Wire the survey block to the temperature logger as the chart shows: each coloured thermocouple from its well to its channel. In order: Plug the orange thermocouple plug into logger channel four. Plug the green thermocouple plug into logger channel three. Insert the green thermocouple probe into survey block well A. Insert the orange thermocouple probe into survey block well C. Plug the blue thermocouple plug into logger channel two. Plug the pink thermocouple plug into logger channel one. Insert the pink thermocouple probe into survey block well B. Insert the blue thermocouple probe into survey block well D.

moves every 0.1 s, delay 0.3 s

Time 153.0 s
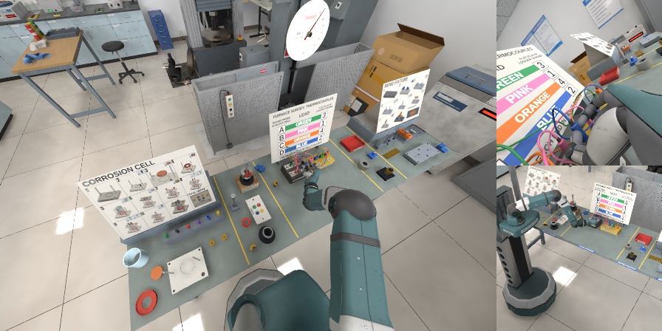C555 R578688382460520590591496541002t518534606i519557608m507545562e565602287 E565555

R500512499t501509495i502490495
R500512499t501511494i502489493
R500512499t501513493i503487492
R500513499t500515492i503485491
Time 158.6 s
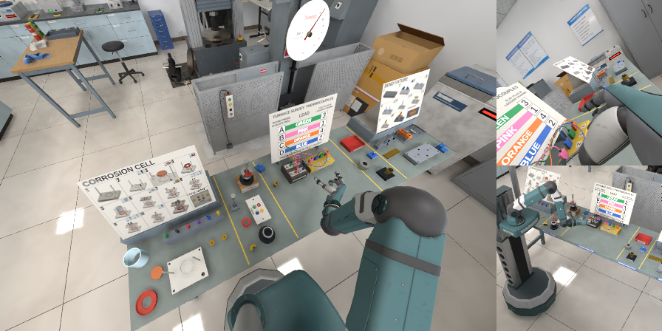C555 R594666348474520595596496527069t516491624i516605624m507544574e574573273 E565555

hold
hold
hold
hold
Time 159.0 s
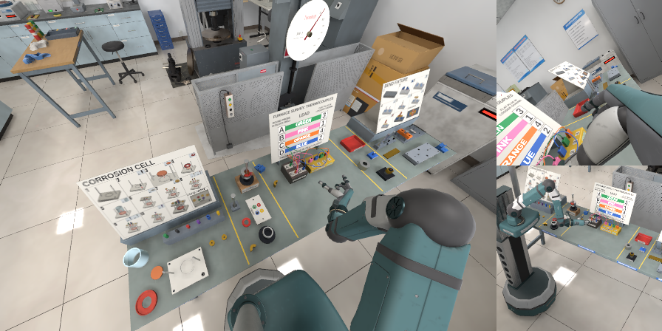C555 R596663343477520595597496524071t516488623i516604624m507544574e574570271 E565555

hold
hold
hold
hold
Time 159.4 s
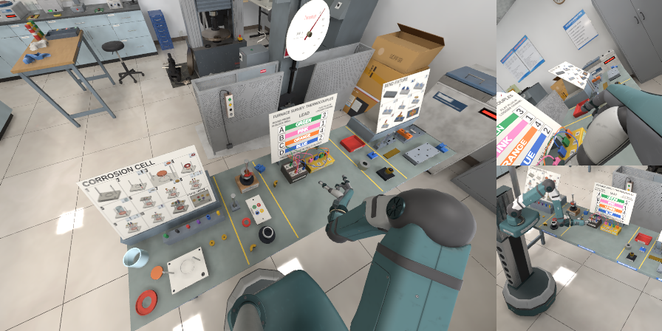C555 R596663343477520595597496524071t516488623i516604624m507544574e574570271 E565555

hold
hold
hold
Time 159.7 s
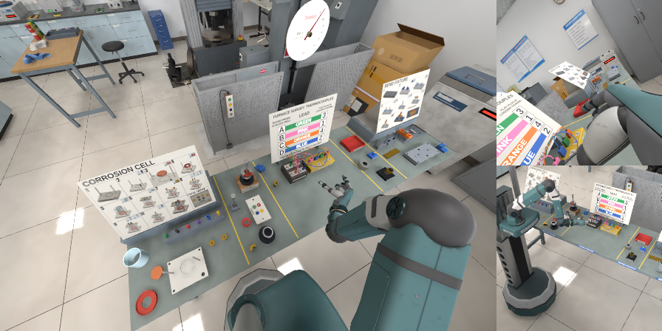C555 R596663343477520595597496524071t516488623i516604624m507544574e574570271 E565555

hold
hold
hold
hold
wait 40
done
